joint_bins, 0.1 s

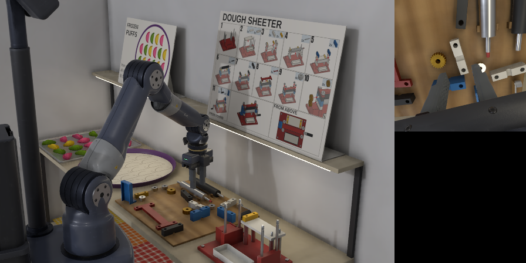R joints -29 47 75 0 57 -81, 510 253 909, 0 0 -100, 94 35 0, 36. Torso joints 514. Base. Camera -227 -1352 1669, 40 87 -31, 91 -42 0

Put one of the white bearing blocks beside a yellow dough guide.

128 132 129 128 123 128 81 128 128 128 128
